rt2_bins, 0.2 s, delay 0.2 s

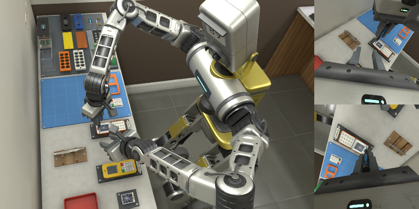R 468 -74 107, 0 0 -100, 77 64 -1, 16. L 461 42 140, 37 -67 -64, -88 -48 0, 34. Base. Camera 572 534 1006, -30 -54 -78, -93 34 12

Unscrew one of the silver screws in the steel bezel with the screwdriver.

0 128 128 128 128 128 219 254 128 128 128 128 128 128 176 128 128 128
